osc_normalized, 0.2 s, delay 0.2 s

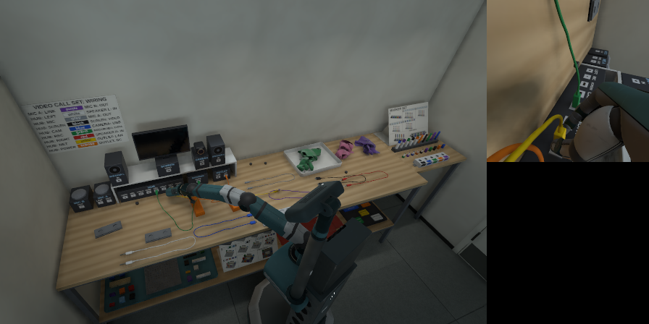R 859 323 48, 78 -26 -57, 33 94 1, 3, tips 16 34 124, 16 58 126, 6 45 63. Base. Camera -285 706 1282, 58 -48 -66, -62 -78 3

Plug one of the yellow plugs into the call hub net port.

[0.000, 0.000, 0.000, 0.000, 0.000, 0.000, 1.00, -0.001, -0.031, 0.012, -0.007, 0.031, 0.011, 0.000, 0.000, 0.000, 0.000, 0.000, 0.000]
